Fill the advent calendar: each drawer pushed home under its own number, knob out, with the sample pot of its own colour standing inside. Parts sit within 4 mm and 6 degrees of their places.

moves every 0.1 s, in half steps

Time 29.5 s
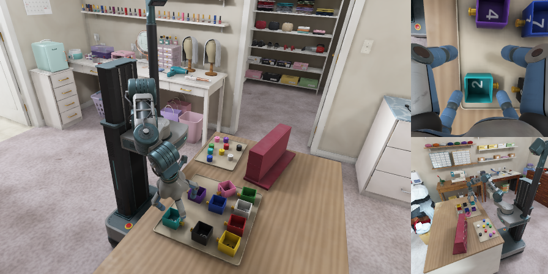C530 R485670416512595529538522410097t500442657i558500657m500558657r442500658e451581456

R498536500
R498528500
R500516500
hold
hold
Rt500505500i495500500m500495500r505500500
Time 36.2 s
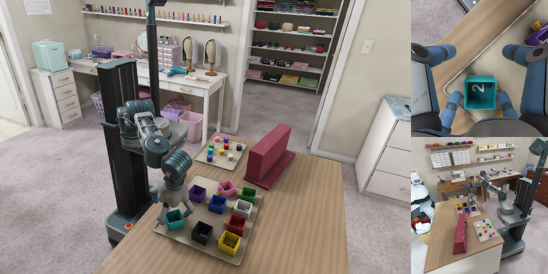C530 R480674414488595528592521468101t500439657i560500658m500560657r440500657e449598452

R509458521498504500500t500512500i488500500m500488500r512500500
R516484542496508501500t500512500i488500500m500488500r512500500
R525494575494514501500t500512500i488500500m500488500r512500500
R535496604492518501500t500512500i488500500m500489500r512500500
R541496620490522501500t500512500i488500500m500489500r512500500
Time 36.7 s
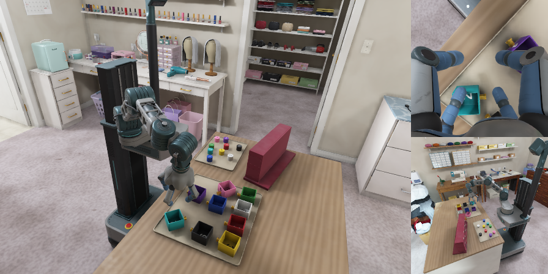C530 R484668426490596526590520460074t500454657i547500658m500547657r453500657e447590465

R541498623490522501500t500504500i496500500m500496500r504500500
R543500623490522501500t500504499i493500498m500494499r506500499e493468596
R543500623490522501500t500504500i495500500m500496500r504500500e495470592
R543502623490522499500e498470585
R543504623490522499500t500500501i501500501m500500501r500500501e499470579
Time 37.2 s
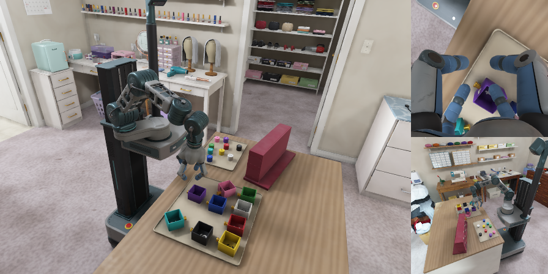C530 R496668461493598516578516439052t500465657i535500657m500536657r464500657e445582490

R543504623492522499500t500504499i493500498m500493498r508500498e501466564
R543504623492522499500t500501500i499500500m500498500r501500500e505460550
R543504621492522497500t500504499i494500499m500495499r505500499e509460537
R543504621490522497500t500499501i502500501m500501501r498500501e514466528
R543504621492522497500e523474519
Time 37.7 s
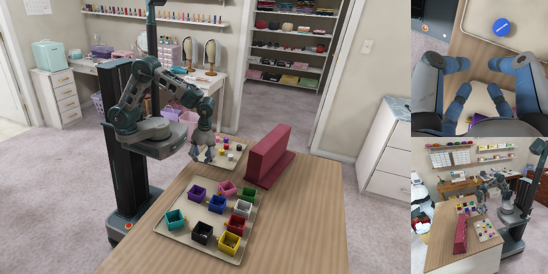C530 R507669494497600508564508424046t500468657i531500657m500532656r468500657e447572503

R543506621492522497500m500502501e532480514
R541506618492522497500t500499500e542486512
R537504610494520497500e548492511
R530502585496516499500e542496510
R520502554498510498500e531498508
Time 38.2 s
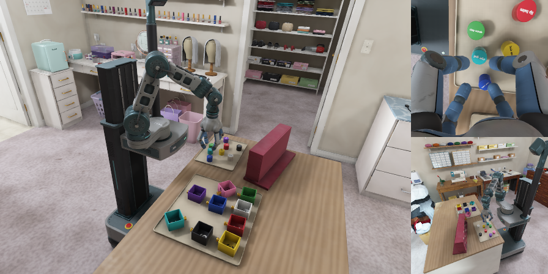C530 R517671521500600501550501414049t500466658i534500657m500534657r466500657e457569507

R508500525e514498502
hold
R500500500500500500500
hold
hold
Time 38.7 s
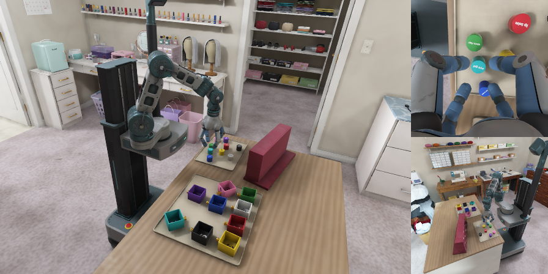C530 R518671525500600500547500412049t500466658i534500657m500534657r466500657e459569507

R498516498t500505500i495500500m500495500r505500500
R498532498e520502499
R498534500t500505500i495500500r505500500
R500526500t500505500i495500500m500495500r505500500
R498514500498500500500t500505500i495500500m500495500r505500500
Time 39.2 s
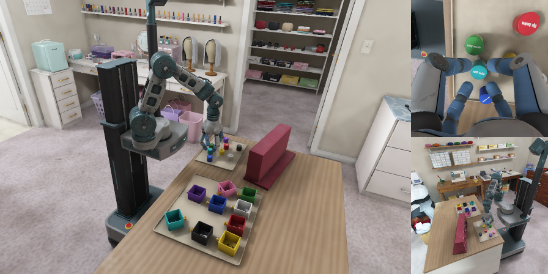C530 R518677525500600500547500412038t500471658i529500658m500529657r471500657e462569507

Rt500501500i499500500m500499500r501500500
Rt500504499i494500498m500494498r506500498
Rt500505500i495500500m500496500r505500500
Rt500505500
Rt500504500i497500501m500497501r503500501
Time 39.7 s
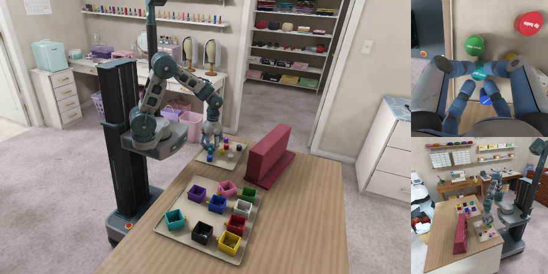C530 R518678525500600499547500412026t500478657i522500657m500523657r478500657e463569508

Rt500505500i496500500m500496500r504500500
Rt500505500i495500500m500496500r505500500
Rt500505500i495500500m500495500r505500500
Rt500505500i495500500m500496500r505500500
Rt500505500i495500500m500496500r505500500
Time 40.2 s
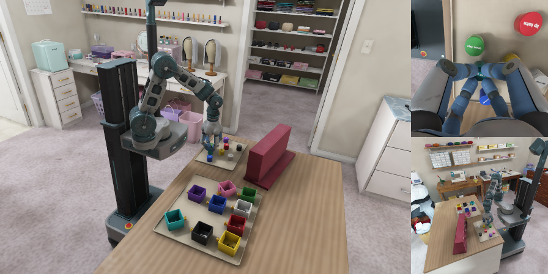C530 R518677525500600499547500412014t500485658i517500658m500518657r483500658e463569508

Rt500505500i495500500m500495500r505500500
Ri495500500r505500500
Rt500502499i498500499m500498499r503500499
Rt500505497i493500496m500494496r507500496
Rt500506496i492500495m500492495r509500495
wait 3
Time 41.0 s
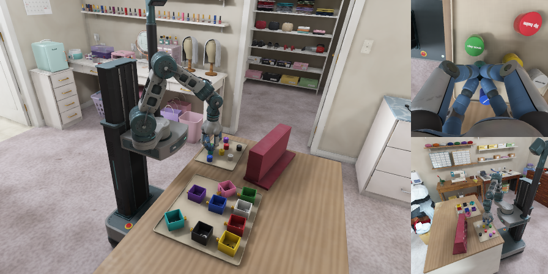C530 R518677525500600499547500412010t500487658i514500658m500516657r485500658e463569508

R499490496
R496476488502502500500
R489460463502510500500
R481450436500516500500
R474450413500520500500
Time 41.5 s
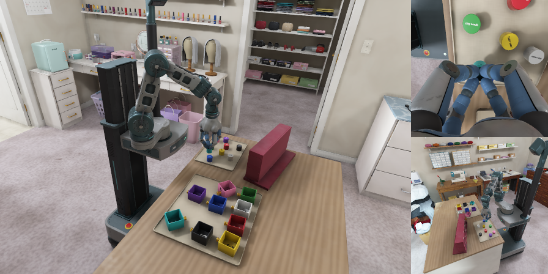C530 R516670518500600500542500409010t500487658i514500658m500516657r485500658e456567504

R470452401500522500500
R469460395500522500500
R469468393500522502500
R467480392498524502500
R466488390498524500500
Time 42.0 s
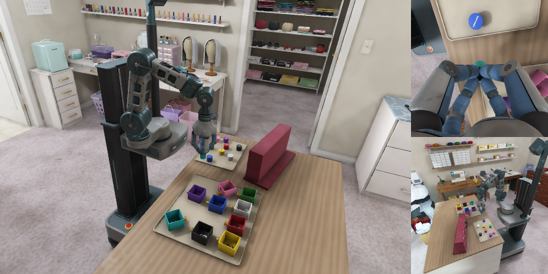C530 R507660488500600501520501402010t500487658i514500658m500516657r485500658e443565500

R466498390498524500500
R466506388500524500500
R468508385498524500500
R466510386498524500500
R466510388498522500500e509516464
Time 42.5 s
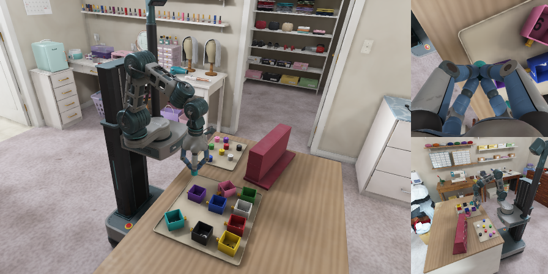C530 R498661458500600501499501400010t500487658i514500658m500516657r485500658e442566494

R466510386498522500500e510518458
R466508386498524500500e511522452
R468510385498524500500
R466510388498524500500
R468510387498522500500
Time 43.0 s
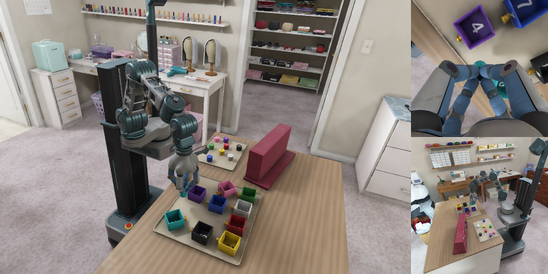C530 R489664427500600501477501403010t500487658i514500658m500516657r485500658e446572480

R470510389498522500500
R472508397498520500500
R479506422498516500500
R487504453498510500500
R497502478498506500500
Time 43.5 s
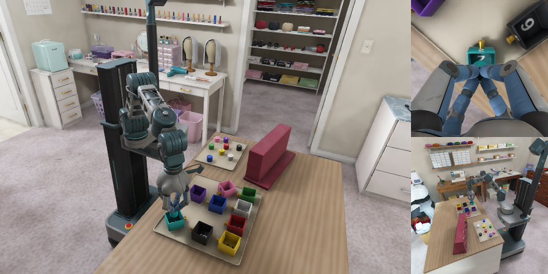C530 R483666407500600501464501407010t500487658i514500658m500516657r485500658e449579467

hold
hold
hold
hold
R500512500
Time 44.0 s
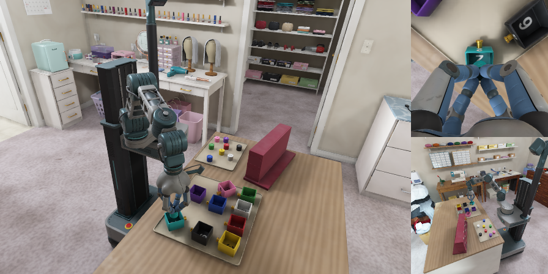C530 R483666407500600500463500407010t500487658i514500658m500516657r485500658e449579466

R500524502498498500500
R500532502
R500532502
R500532502e497516494
R500526500e497514494
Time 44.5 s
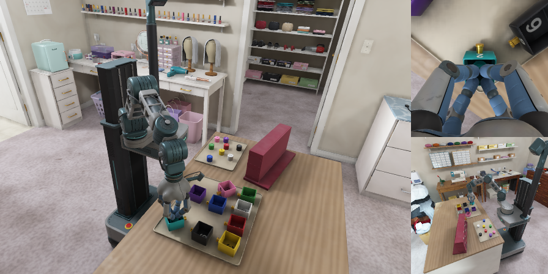C530 R483674407500600500464500407010t500487658i514500658m500516657r485500658e450581465

R498518500
R500512500m500492496r508500495
Rt500503498i495500497m500495497r505500496
Rt500498499i500500499m500500499r500500498
Rt500495500i504500500m500503500r496500500
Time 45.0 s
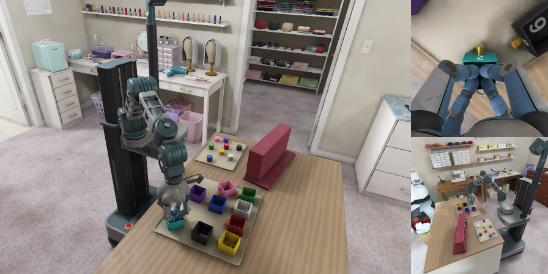C530 R483676407500600500464499407010t500486657i514500657m500516657r485500657e450582464

Rt500494500i505500500
Rr496500501
hold
hold
hold
R500492500
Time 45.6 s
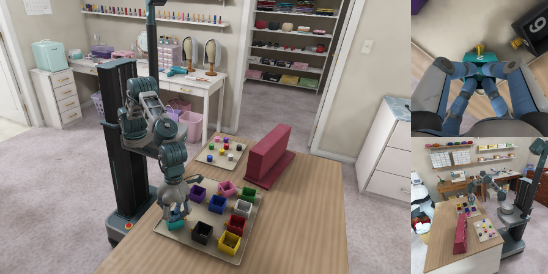C530 R483676407500600500464500407019t500481657i519500657m500519657r481500658e450582464

R502482500
R513474504499500504500
R526474511495502511500t500494500i506500500m500507500r494500500
R551490521491500521500t500482500i518500500m500519500r482500500
R568504527488500530500t500473501i529500500m500530500r471500500
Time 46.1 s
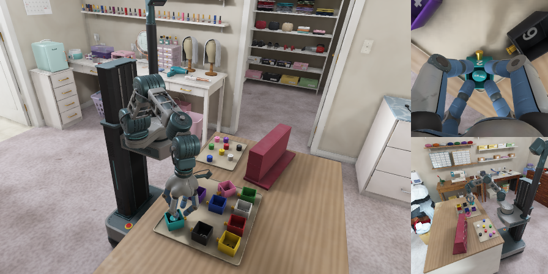C530 R490672410490599495464492407040t500470657i528500658m500529658r471500658e455581467

R562510526490500528500t500470501i533500500m500532500r468500500
R543508520491500521500t500478500
R519504509
hold
R500502500
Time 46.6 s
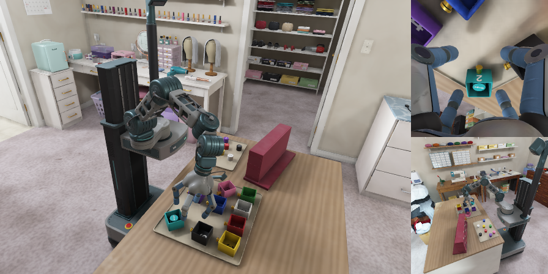C530 R497673413478597490465483408094t500443658i557500658m500556658r444500658e470583469

hold
Rm500501500
R500508500500500502500
R498526500
R500534500
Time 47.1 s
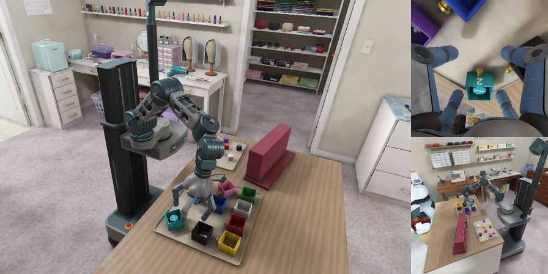C530 R497677413477597490466483408094t500443658i557500658m500557658r444500658e471584468

R498532500
R500522500
hold
hold
hold
Rt500511500i489500500m500490500r505500500
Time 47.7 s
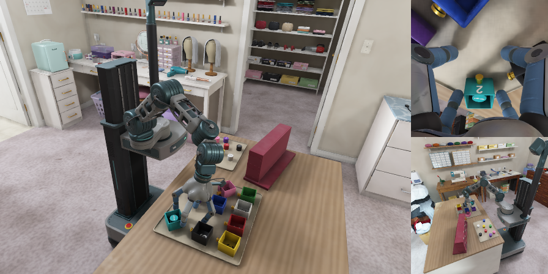C530 R497680413477597490466482408095t500443658i557500658m500557658r444500658e471585467

hold
Rt500505500i495500500m500495500
Rt500503500i496500500r505500500
R500500502t500503499i496500499m500495499r505500499
Rt500508499i489500498m500487498r512500498
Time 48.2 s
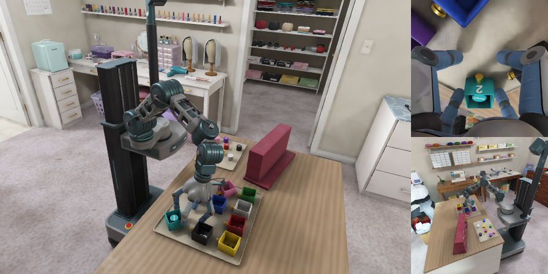C530 R497680413477597490466482408079t500453658i548500658m500551658r448500658e471585467

Rt500511497i483500496m500480496r518500496
Rr518500496
Rt500495501i506500501m500498500r505500500
R500500500i512500503m500498500r505500500
Rr506500500
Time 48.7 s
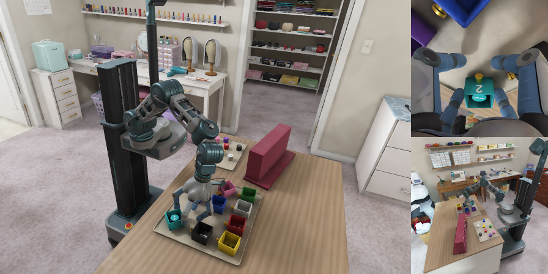C530 R497680413477597490466482408073t500457657i540500656m500549658r449500658e471585467

Rm500496500r508500500
Rm500495499r509500499
R500498500500500502500r509500499
R500488498497500505500m500494499r510500499
R502476498495500509500m500493499
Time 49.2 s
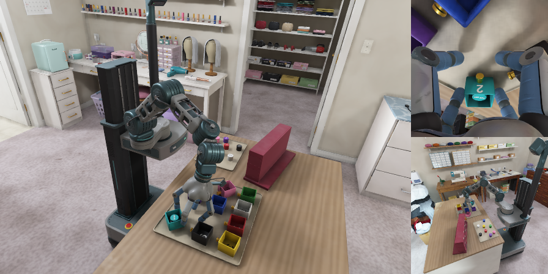C530 R497679413476596490466481408077t500454657i546500658m500550658r451500658e472585468

R500456500m500491499r510500498
R500446500499500504500r510500498
R500452500m500490498r511500498
R502466502m500489498r511500498
Rm500488498
